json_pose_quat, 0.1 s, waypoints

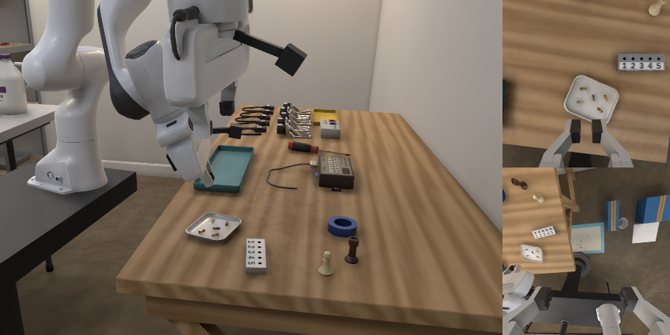R 663 -206 319, 6 6 -100, 1 -100 -6, 80. L 545 98 113, 43 11 -90, 25 -97 1, 13. Camera 832 -712 443, -22 91 -34, 97 25 3
{"right": {"position": [0.663, -0.206, 0.319], "rotation": [0.030, -0.999, -0.004, -0.031], "gripper": 0.080}, "left": {"position": [0.545, 0.098, 0.113], "rotation": [0.025, -0.966, -0.124, -0.228], "gripper": 0.013}}

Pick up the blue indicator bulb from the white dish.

{"left": {"position": [0.538, 0.078, 0.081], "rotation": [0.034, -0.957, -0.136, -0.252]}}
